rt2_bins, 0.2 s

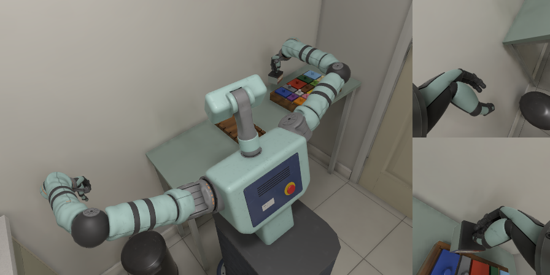R 546 -578 171, 5 0 -100, 97 -25 5, 6, tips 13 31 103, 20 48 105, 5 51 104. L 457 511 143, 0 0 -100, -92 39 0, 35, tips 13 -15 104, 20 -63 105, 5 -64 105. Base. Camera -398 410 978, 65 -35 -68, -57 -81 -13

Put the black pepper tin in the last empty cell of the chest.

0 125 95 130 130 128 116 255 128 128 128 128 128 128 128 128 128 128 128 128 128 128 128 140 128 128 128 128 128 128 128 128 128 128 128 128
